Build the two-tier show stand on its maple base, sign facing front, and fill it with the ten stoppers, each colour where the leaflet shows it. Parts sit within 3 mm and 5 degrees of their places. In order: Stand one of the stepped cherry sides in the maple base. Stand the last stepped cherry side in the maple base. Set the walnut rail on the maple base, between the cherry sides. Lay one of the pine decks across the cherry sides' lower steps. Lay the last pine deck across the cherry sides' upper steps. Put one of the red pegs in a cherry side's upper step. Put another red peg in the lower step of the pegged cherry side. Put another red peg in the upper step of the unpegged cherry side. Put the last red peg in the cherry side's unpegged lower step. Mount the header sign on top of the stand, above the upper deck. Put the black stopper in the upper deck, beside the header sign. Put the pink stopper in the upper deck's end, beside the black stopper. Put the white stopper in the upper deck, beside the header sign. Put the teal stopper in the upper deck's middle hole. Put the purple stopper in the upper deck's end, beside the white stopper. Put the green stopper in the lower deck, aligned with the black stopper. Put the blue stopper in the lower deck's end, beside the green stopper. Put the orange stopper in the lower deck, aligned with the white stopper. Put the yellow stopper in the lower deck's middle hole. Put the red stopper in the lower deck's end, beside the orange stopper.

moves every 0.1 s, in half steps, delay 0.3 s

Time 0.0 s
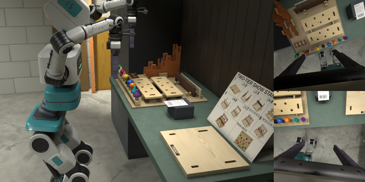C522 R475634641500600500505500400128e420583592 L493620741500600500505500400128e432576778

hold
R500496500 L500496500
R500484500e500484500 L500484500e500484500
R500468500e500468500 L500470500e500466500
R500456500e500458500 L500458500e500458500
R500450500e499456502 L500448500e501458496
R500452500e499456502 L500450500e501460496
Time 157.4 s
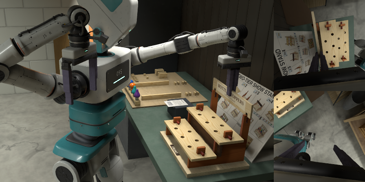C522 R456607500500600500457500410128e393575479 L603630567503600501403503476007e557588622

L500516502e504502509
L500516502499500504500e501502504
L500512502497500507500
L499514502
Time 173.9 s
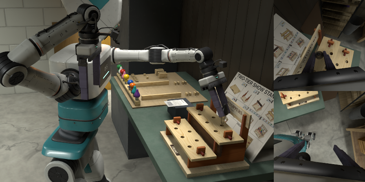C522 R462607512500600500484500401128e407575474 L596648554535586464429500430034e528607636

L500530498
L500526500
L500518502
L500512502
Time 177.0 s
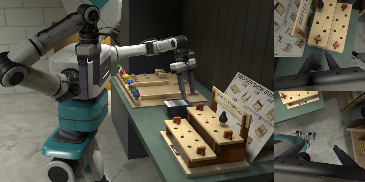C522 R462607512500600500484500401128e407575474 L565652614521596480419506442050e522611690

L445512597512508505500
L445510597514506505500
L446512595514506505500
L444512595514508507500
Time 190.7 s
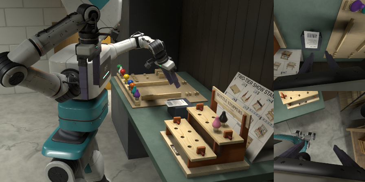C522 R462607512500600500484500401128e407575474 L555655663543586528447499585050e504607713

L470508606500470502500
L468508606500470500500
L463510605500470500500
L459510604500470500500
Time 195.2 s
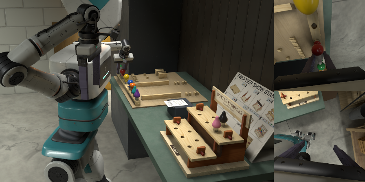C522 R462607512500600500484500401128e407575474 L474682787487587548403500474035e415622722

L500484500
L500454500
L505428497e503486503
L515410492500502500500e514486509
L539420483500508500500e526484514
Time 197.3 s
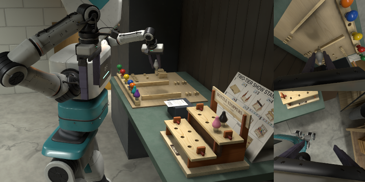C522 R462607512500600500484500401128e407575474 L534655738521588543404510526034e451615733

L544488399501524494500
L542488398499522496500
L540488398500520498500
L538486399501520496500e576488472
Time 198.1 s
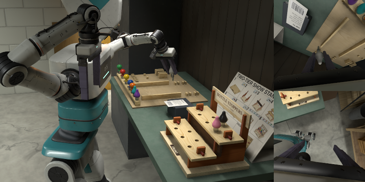C522 R462607512500600500484500401128e407575474 L555649694540586532419516556034e481611727

L527488397504518501500
L527488395504518501500
L526488393502518501500e564470430
L525488396502518501500e551454428
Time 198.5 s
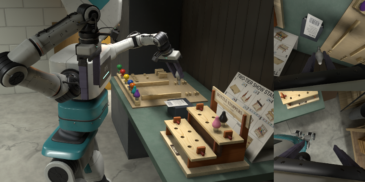C522 R462607512500600500484500401128e407575474 L562646668546585528430515570034e499607717

L525486396504518501500e544448424
L525488396504518501500e542458416
L527488395504516501500e539474415
L527488397503516503500e535484412
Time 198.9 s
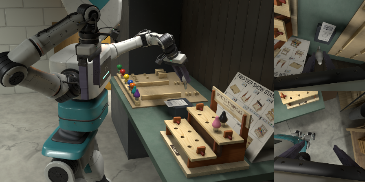C522 R462607512500600500484500401128e407575474 L568644644547585524440511579034e514601701

L527488397503518503500e528488411
L529488397503518503500e522488409
L531488396505518503500
L535492397504518501500
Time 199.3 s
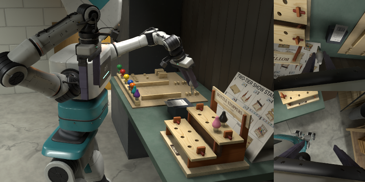C522 R462607511500600500484500401128e407575474 L574642624548585522448507585034e523594681

L537500397502518501500
L538512401500518502500
L541526404500518502500
L538534417502516500500
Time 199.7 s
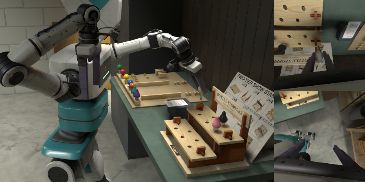C522 R462607511500600500484500401128e407575474 L582639598548586519461502592034e527592659

L530534437501514498500
L520524464500510498500
L509512488
hold
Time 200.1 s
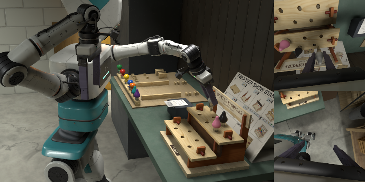C522 R462607511500600500484500401128e407575474 L589645578548587515473499596034e526596638

hold
hold
L500508500500500498500
L502518500501500496500
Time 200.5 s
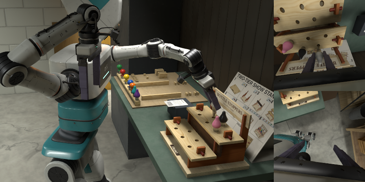C522 R462607512500600500484500401128e407575474 L591648575549586513476500597034e525598633

L502526501
L500530500e502508508
L500526500
L500518500
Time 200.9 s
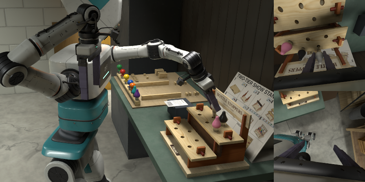C522 R462607512500600500484500401128e407575474 L592650575550585513476500597034e526599634

L500512500
L500508502
hold
hold
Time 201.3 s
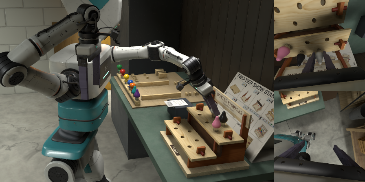C522 R462607512500600500484500401128e407575474 L591655575550586513476500597034e526601634

L502502501500500498516
hold
hold
hold
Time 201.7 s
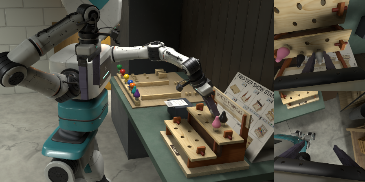C522 R462607511500600500484500401128e407575474 L591656575550586513476500597034e527601635

hold
hold
L495494497
L485474495
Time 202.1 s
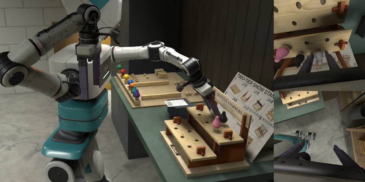C522 R462607512500600500484500401128e407575474 L592656575551585512476500597050e527602635

L467452498500498502500
L443446511499490506500
L422458529496482511500
L413484549495476515500e505480548
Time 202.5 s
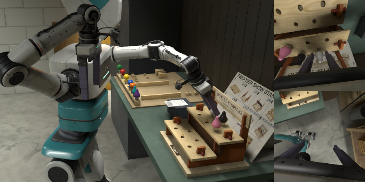C522 R462607512500600500484500401128e407575474 L590654574551585512476500597050e526600635

L410506564494472520500e506488562
L412516572492470520500e504484569
L416518577491468521500e496472579
L418518581489468521500e494480588
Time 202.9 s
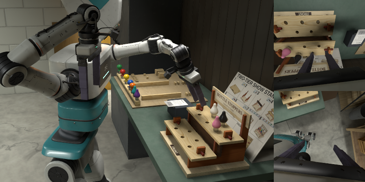C522 R462607511500600500484500401128e407575474 L572646582541590516462501593050e527595642

L421518582489468521500
L426518585489468521500
L432518586486468520500
L437518589486466518500
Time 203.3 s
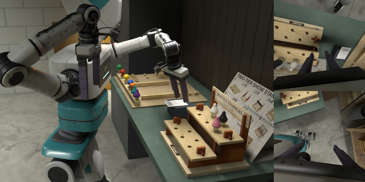C522 R462607511500600500484500401128e407575474 L554649599525596516442502581050e526590660

L439518590486466518500
L442518592483468516500e448524611
L445516591483468514500e433524615
L448516592483468514500
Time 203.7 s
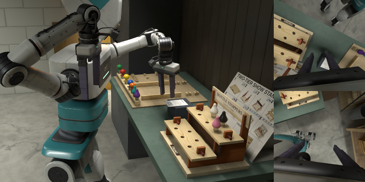C522 R462607512500600500484500401128e407575474 L539653618510599509424502564050e523595683

L452516593482470512500
L455516595482470510500
L454514593480468511500
L456514593480468509500
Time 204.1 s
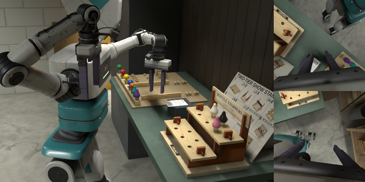C522 R462607512500600500484500401128e407575474 L527656638500600496410501544050e508601708

L459514594481470507500
L459512594482470504500
L459514594481468505500
L458514592480468503500
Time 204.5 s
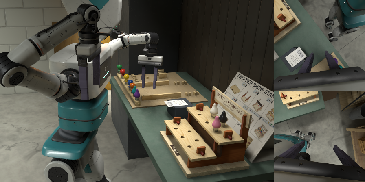C522 R462607512500600500484500401128e407575474 L517660659496598479402501521050e478611728

L458514590482470500500e366534482
L455516589482470500500
L456520584482470500500
L465526568485476499500
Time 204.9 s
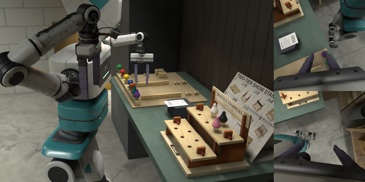C522 R462607512500600500483500401128e407575474 L508663680502593464400501497050e443617732

L474530545489482498500
L487520522496490499500
hold
hold
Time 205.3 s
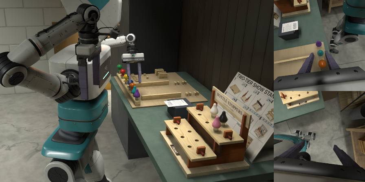C522 R462607512500600500484500401128e407575475 L499668696511587452403500477050e420623725

L500500500
L500502500500500500500
L502516491
L504530483e501510498
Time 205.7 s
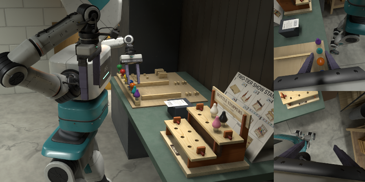C522 R462607511500600500484500401128e407575475 L498669698513587452403500474050e416624723

L507540478
L507544476
L505540478
L506530482
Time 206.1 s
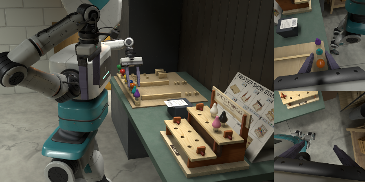C522 R462607512500600500484500401128e407575474 L499673696513587452403500474050e416625723

L504518489
hold
hold
hold
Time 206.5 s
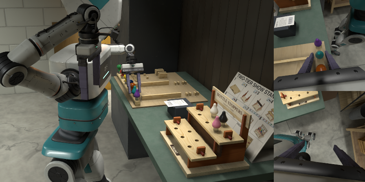C522 R462607512500600500484500401128e407575474 L500681691513587452403500474050e416626723

L500500500500500500460
L500500500500500500460
L500500500500500500460
hold
L500500500500500500460
L500500500500500500490
L500484500500500500490
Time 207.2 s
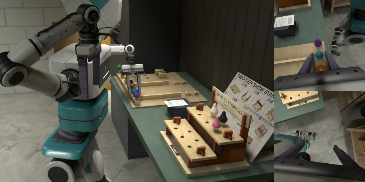C522 R462607512500600500484500401128e407575474 L500682691513587452403500474049e416625723

L500454500500500500490e502500501
L511428493e519498510
L526414479e542492521
L543422463498504500500
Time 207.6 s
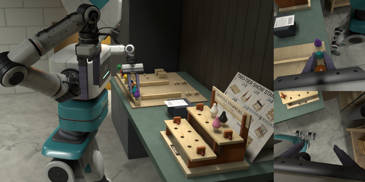C522 R462607512500600500484500401128e407575474 L500681691513587452403500474034e416625723

L561442445498506500500
L570462432498506500500
L572478423500504500500
L569484418500504498500
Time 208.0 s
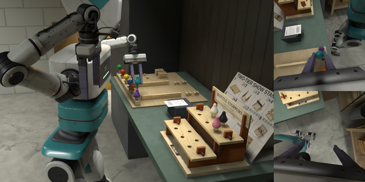C522 R462607512500600500484500401128e407575474 L504666688513587452403500474034e425624727

L564486413500506498500
L559486410498506499500
L554486407498504499500
L552486406500504498500
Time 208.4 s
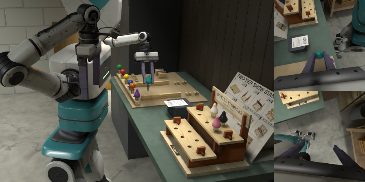C522 R462607512500600500484500401128e407575474 L519658672510587452402499479034e448617733

L549486404500504498500
L545486403500504498500e598476462
L543486404500506498500e594472455
L543486404500506498500
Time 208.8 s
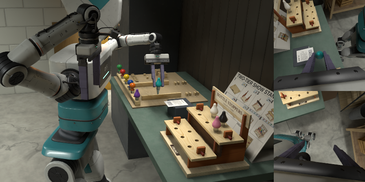C522 R462607512500600500484500401128e407575474 L533655649508587451401499484034e473612730

L540488400498504499500
L540486400498504499500
L541486402500504498500
L543486402500504498500e569478420
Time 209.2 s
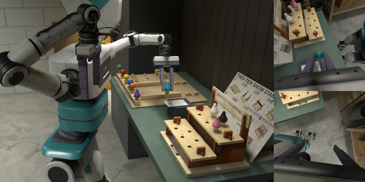C522 R462607512500600500484500401128e407575474 L543652628505587451401500488034e495607720

L544486401498506499500e562474413
L547486403498506499500e555484411
L548488407500504498500e550492406
L552490408500504498500e543492402
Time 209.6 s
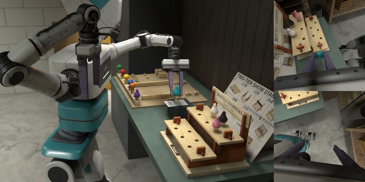C522 R462607512500600499484500401128e407575474 L552649605503587451400499492034e513603703

L556492409500504498500e535492395
L561498412500506498500e527496389
L566500415499506496500
L563504426499504496500
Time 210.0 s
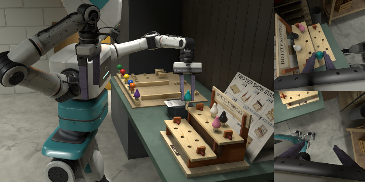C522 R462607512500600499484500401128e407575474 L562646583501587450400499497034e525600681

L553510444
L535510467
L518504490
hold
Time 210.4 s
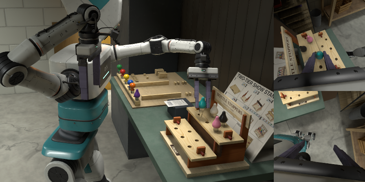C522 R462607511500600500484500401128e407575474 L575646564498587450400499502034e529600655

hold
hold
hold
L500510500
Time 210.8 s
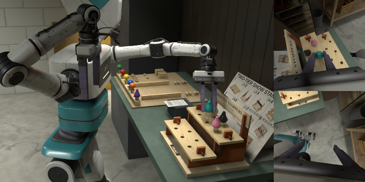C522 R462607512500600500484500401128e407575474 L580648560499587450400500501034e529601647

L500520500
L502528500
L502528500
L500526500
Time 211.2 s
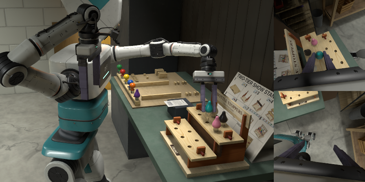C522 R462607511500600500484500401128e407575474 L580648560500587450400500501034e529602647

L500520502
L500512502
L500506500
L500502500
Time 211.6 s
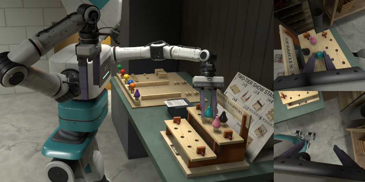C522 R462607511500600500484500401128e407575474 L580655560499587450400500501034e530605648

hold
hold
L500502500500502500516
hold
L500502500500500500500
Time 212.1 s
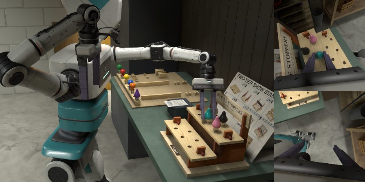C522 R462607512500600500484500401128e407575474 L580656560500587450400500501034e530606648

hold
hold
hold
L500484508
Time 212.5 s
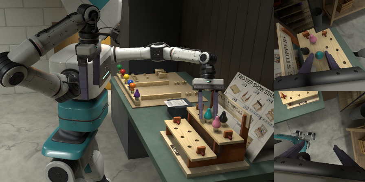C522 R462607512500600500484500401128e407575474 L580657560499587450400500502050e530606648

L499460523e500472516
L490438537
L475430549500498500500
L457446562500496500500
L439480572500496500500
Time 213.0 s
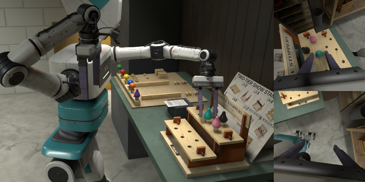C522 R462607511500600500484500401128e407575474 L580653562499587450400500502050e530604650

L430506578500496502500e478500614
L429516583500494502500e468500610
L431520584500494502500
L434522585500496502500
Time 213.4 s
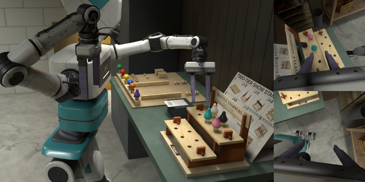C522 R462607511500600500484500401128e407575474 L573642573501587450400501499050e527598669

L436522587500496502500
L439522588501496504500
L441522590501496504500
L444522591500494502500e425518581
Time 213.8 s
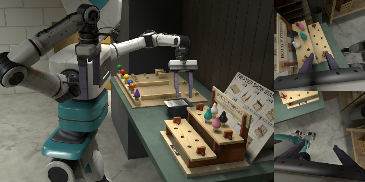C522 R462607511500600500484500401128e407575474 L556646594504586450400501494050e519600693

L444522593500494502500e416520577
L446522595500496502500e409522569
L448522594500496502500
L448522594500494502500
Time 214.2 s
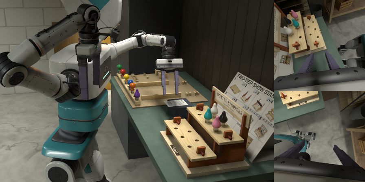C522 R462607511500600500484500401128e407575474 L543650614506586450401501489050e504605713

L448522594502494501500
L449522596502496501500
L449522596500496502500
L449520596500494502500
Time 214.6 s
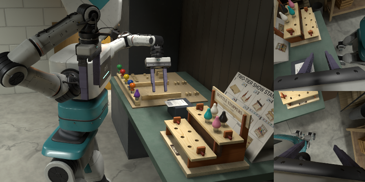C522 R462607512500600500484500401128e407575474 L531655634508586450401501485050e481610727

L448520594502494501500e385530498
L448520594502496501500
L448524594500494502500
L446526595500492502500
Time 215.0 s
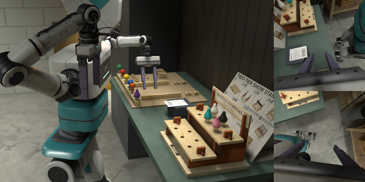C522 R462607512500600500484500401128e407575474 L519659656510586450402500480050e453616733

L451528581502494501500
L462532558
L478528536
L492514516
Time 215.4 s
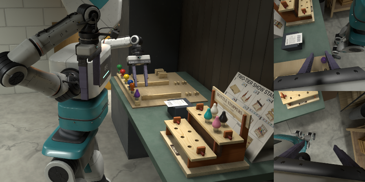C522 R462607512500600500484500401128e407575474 L509663674512586450403500476050e428622728

Le498506500
L500500500
hold
L501508496
